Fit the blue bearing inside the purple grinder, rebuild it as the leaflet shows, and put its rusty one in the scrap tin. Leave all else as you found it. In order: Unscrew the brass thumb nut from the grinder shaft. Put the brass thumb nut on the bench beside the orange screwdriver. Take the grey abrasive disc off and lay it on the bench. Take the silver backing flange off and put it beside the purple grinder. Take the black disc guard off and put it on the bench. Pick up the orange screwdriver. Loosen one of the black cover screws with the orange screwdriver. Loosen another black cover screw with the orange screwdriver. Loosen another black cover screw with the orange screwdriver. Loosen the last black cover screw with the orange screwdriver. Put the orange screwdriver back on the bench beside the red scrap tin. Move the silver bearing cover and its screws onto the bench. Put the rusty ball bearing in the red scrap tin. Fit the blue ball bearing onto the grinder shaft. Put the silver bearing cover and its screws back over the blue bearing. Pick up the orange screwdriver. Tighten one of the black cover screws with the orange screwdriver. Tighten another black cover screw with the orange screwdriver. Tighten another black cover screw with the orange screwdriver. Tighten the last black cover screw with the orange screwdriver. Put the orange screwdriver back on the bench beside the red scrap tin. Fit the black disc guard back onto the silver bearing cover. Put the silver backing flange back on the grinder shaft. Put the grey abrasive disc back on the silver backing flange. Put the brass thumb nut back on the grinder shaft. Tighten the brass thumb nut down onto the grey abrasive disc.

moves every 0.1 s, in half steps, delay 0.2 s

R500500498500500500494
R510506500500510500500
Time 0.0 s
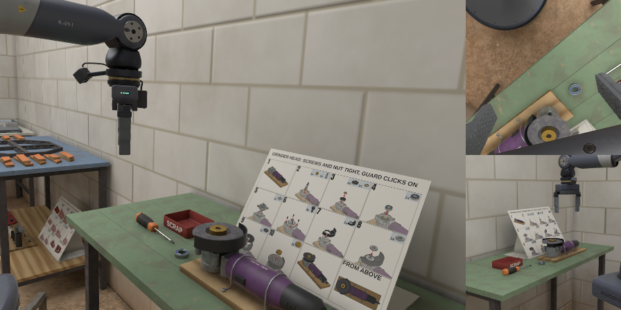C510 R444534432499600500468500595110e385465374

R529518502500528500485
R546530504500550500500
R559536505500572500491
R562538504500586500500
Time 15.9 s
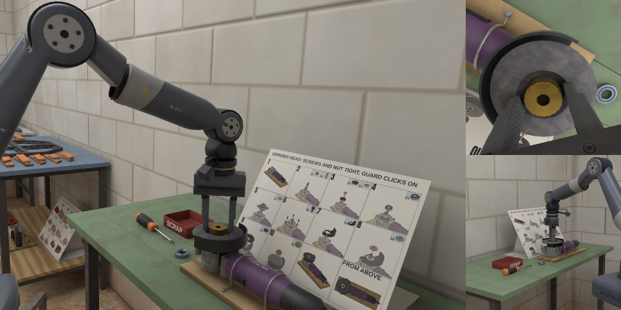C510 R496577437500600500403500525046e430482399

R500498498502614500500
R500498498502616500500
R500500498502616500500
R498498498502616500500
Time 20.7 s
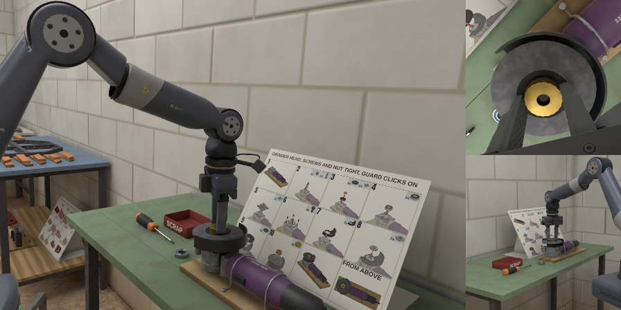C510 R496576437500600500527500404038e430482399

hold
hold
R500500498500508500500
R500500498500548500500
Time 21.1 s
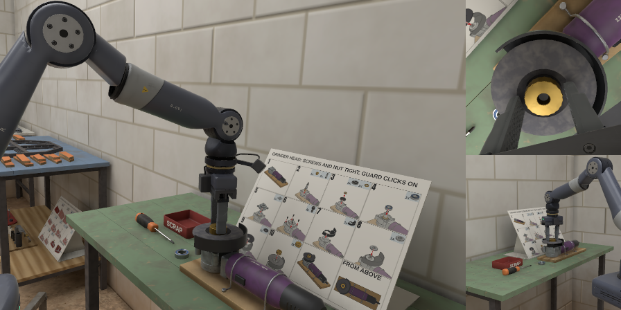C510 R496576437500600500527500404046e430482399

R500500498500592500500
R500500498502612500500
R498498498502614500500
R498498498502616500500
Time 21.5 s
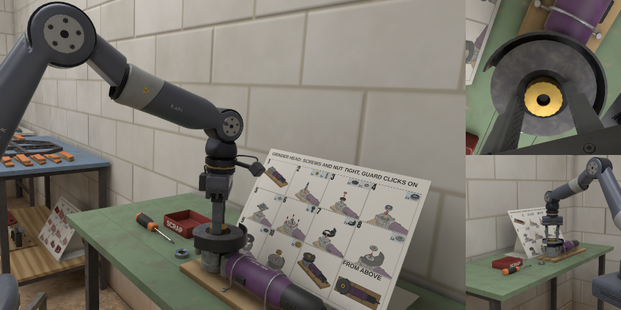C510 R496576437500600500461500408046e430482399

R500498498500616500500
R500498498500616500500
R500498498502616500500
R498500498502616500500
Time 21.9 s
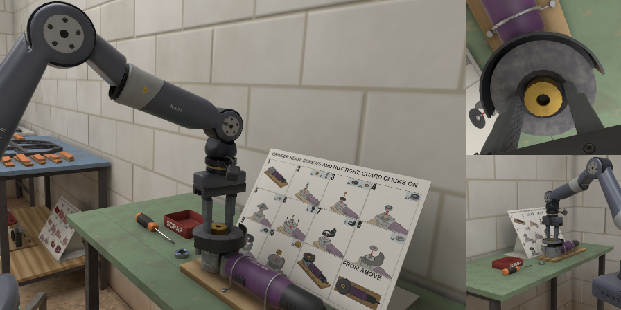C510 R496576437500600500408500460046e430482399

R500500498502616502500
R500498498502616502500
R500498498502614500500
R498498498500616500500
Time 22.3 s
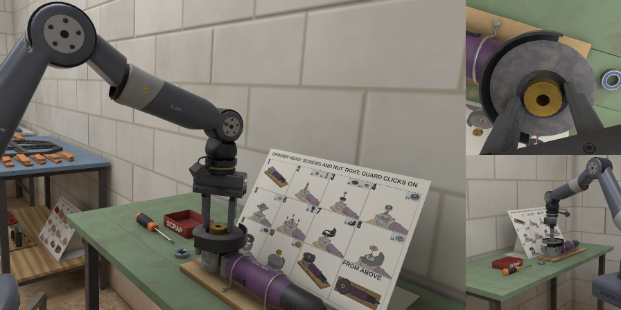C510 R496576437500600500410500545046e430482399

R498498498500614500500
R498498498502614500500
R498500498502616500500
R500498498502616500500
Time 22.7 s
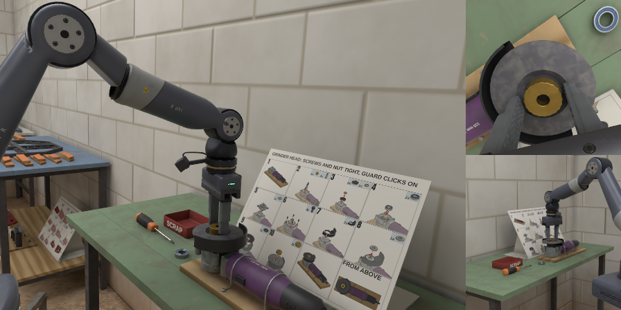C510 R496576437500600500476500597046e430482399

R500498498502616500500
R500498498502616500500
R500500498502614500500
R500498498502616500500
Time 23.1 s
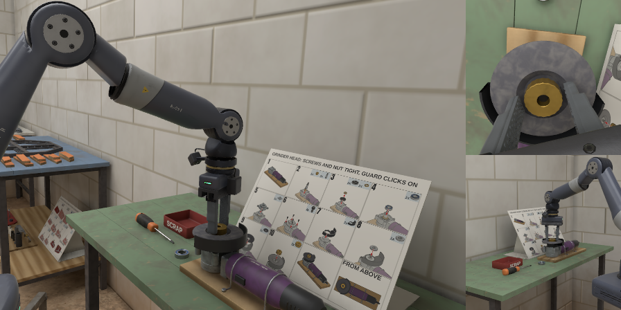C510 R496576437500600500559500581046e430482399

R498498498502618500500
R498498498502614500500
R500498498502606502500
R500498498500566502500
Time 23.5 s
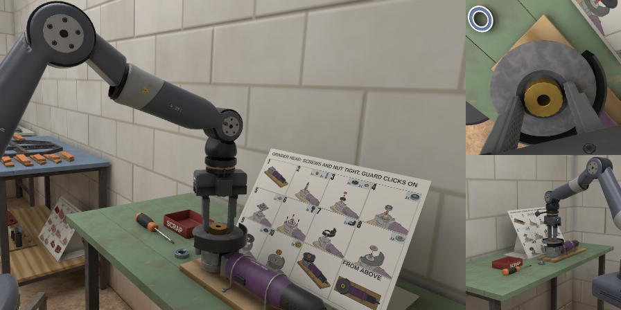C510 R496576437501600500600499506046e429482399

R500500498500524500460
R498500500500504498460
R498498498500500500460
hold
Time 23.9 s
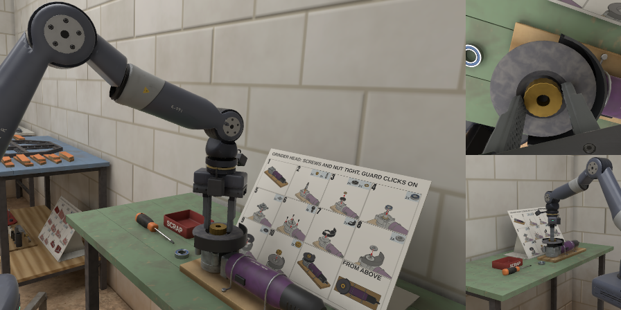C510 R496576437500600500597500476038e430482399

R498498498500492500500
R498498498500452500500
R498498498500408500500
R498498498500388500500
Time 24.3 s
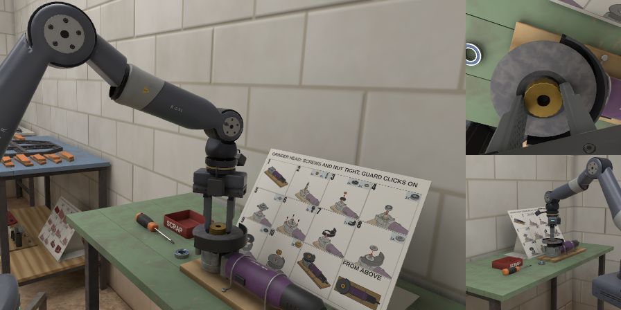C510 R496576437500600500600500491038e430482399

R498498498498384500500
R500498498498384500500
R500498498500384500500
R498498498500386500500
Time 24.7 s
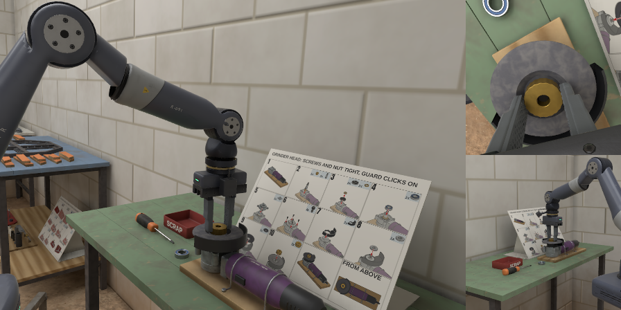C510 R496576437500600500571500570038e430482399

R498498498498384500500
R500498498498384500500
R500498498498386500500
R500498498498386498500
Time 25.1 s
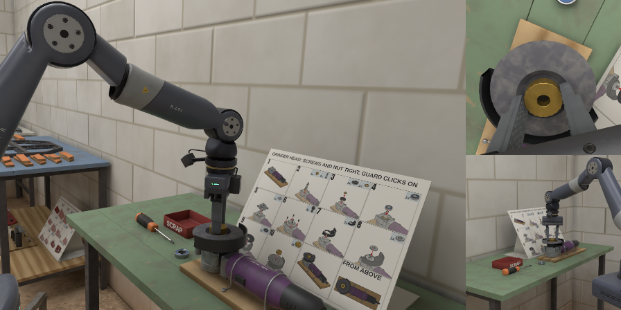C510 R496576437500600501482499598038e430482399

R500498498498384498500
R498498498498386498500
R498498498498382498500
R498498498498382498500
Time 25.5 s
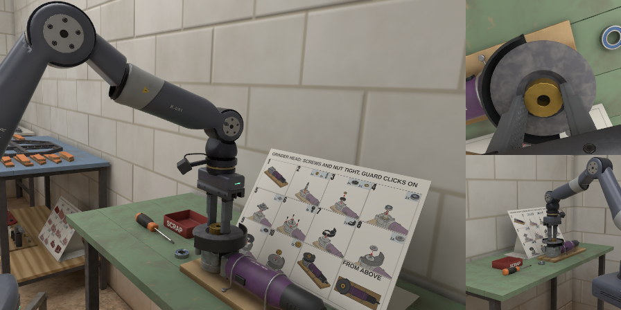C510 R496576437500600501420500560038e430482399

R500498498498384500500
R500498498498386500500
R500498498500384500500
R498498498500384500500
